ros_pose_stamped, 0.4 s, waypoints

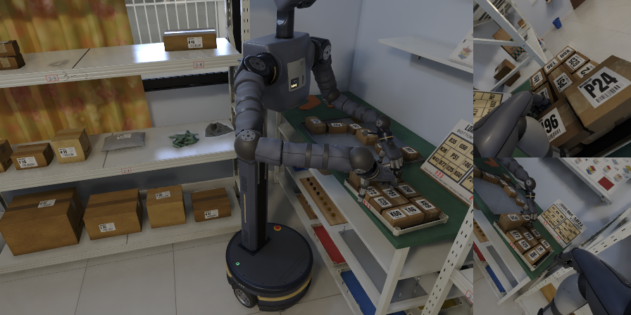R 559 -194 296, 3 13 -99, 23 96 14, 96, tips 15 -12 123, 21 106 124, 4 106 125, -13 107 122, -28 104 102. L 458 292 90, 0 0 -100, -85 53 0, 76, tips 16 -1 124, 21 -92 125, 4 -92 125, -12 -92 122, -28 -91 109. Base. Camera 807 -1077 940, -60 61 -52, 73 68 -4
right_pose: {position: {x: 0.5588, y: -0.1944, z: 0.2957}, orientation: {x: 0.115, y: 0.991, z: 0.068, w: 0.007}}
right_gripper: {position: 0.0960}
right_thumb: {thumb_x: 0.0150, thumb_y: -0.0121, thumb_z: 0.1230}
right_index: {index_x: 0.0211, index_y: 0.1057, index_z: 0.1242}
right_middle: {middle_x: 0.0040, middle_y: 0.1064, middle_z: 0.1253}
right_ring: {ring_x: -0.0125, ring_y: 0.1067, ring_z: 0.1216}
right_little: {little_x: -0.0282, little_y: 0.1044, little_z: 0.1022}
left_pose: {position: {x: 0.4580, y: 0.2917, z: 0.0898}, orientation: {x: -0.486, y: 0.874, z: 0.000, w: 0.003}}
left_gripper: {position: 0.0759}
left_thumb: {thumb_x: 0.0157, thumb_y: -0.0010, thumb_z: 0.1243}
left_index: {index_x: 0.0208, index_y: -0.0920, index_z: 0.1252}
left_middle: {middle_x: 0.0041, middle_y: -0.0920, middle_z: 0.1253}
left_ring: {ring_x: -0.0123, ring_y: -0.0923, ring_z: 0.1220}
left_little: {little_x: -0.0278, little_y: -0.0906, little_z: 0.1088}
base: {forward: 0.0000, left: 0.0000, turn_left: 0.000}

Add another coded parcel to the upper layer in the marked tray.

right_pose: {position: {x: 0.5589, y: -0.1945, z: 0.2956}, orientation: {x: 0.115, y: 0.991, z: 0.068, w: 0.007}}
right_thumb: {thumb_x: 0.0149, thumb_y: -0.0120, thumb_z: 0.1231}
right_index: {index_x: 0.0211, index_y: 0.1056, index_z: 0.1243}
right_ring: {ring_x: -0.0126, ring_y: 0.1067, ring_z: 0.1216}
right_little: {little_x: -0.0282, little_y: 0.1043, little_z: 0.1022}
left_pose: {position: {x: 0.4581, y: 0.2917, z: 0.1017}, orientation: {x: -0.486, y: 0.874, z: 0.000, w: 0.002}}
left_gripper: {position: 0.0793}
left_thumb: {thumb_x: 0.0147, thumb_y: 0.0003, thumb_z: 0.1243}
left_index: {index_x: 0.0207, index_y: -0.0940, index_z: 0.1251}
left_middle: {middle_x: 0.0042, middle_y: -0.0939, middle_z: 0.1253}
left_ring: {ring_x: -0.0123, ring_y: -0.0945, ring_z: 0.1220}
left_little: {little_x: -0.0279, little_y: -0.0956, little_z: 0.1068}
